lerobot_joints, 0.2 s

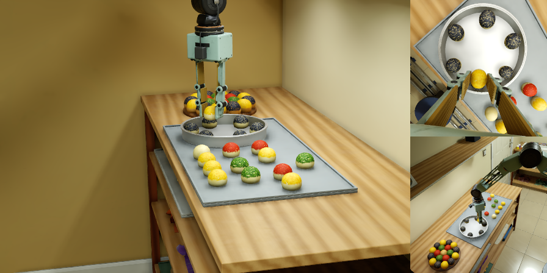R joints -14 57 80 -1 43 -30, 924 222 112, 0 -1 -100, 71 -71 0, 44. Torso joints 274. Base. Camera 521 -1830 630, 18 94 -28, 98 -19 -2
{"j1.pos": -14.1, "j2.pos": 56.6, "j3.pos": 80.1, "j4.pos": -0.6, "j5.pos": 43.5, "j6.pos": -30.4, "grip.pos": 25, "t1.pos": 273.7, "forward.pos": 0.0, "left.pos": 0.0, "turn_left.pos": 0.0}

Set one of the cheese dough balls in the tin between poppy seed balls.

{"j1.pos": -17.1, "j2.pos": 57.4, "j3.pos": 78.5, "j4.pos": 0.2, "j5.pos": 44.1, "j6.pos": -28.1, "grip.pos": 25, "t1.pos": 273.7, "forward.pos": 0.0, "left.pos": -0.2, "turn_left.pos": 0.0}
